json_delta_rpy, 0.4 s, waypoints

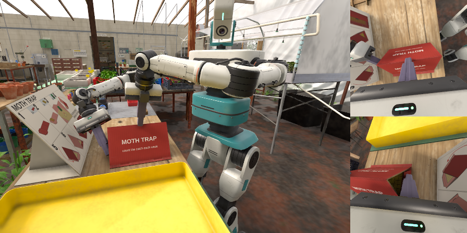R 596 -114 35, -11 62 -77, 83 -37 -41, 0. L 466 -76 143, -4 -32 -95, -91 40 -10, 0. Base. Camera 807 537 403, -62 -72 -32, -76 65 1

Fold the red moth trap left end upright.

{"right": {"position": {"x": -13.7, "y": 11.7, "z": -14.0}, "rotation": {"roll": 2.4, "pitch": 5.9, "yaw": 0.0}}, "left": {"position": {"x": 2.6, "y": 0.2, "z": -10.0}, "rotation": {"roll": 0.1, "pitch": -0.9, "yaw": -0.1}}, "base": {"forward": 0.3, "left": 0.0, "turn_left": 0.0}}
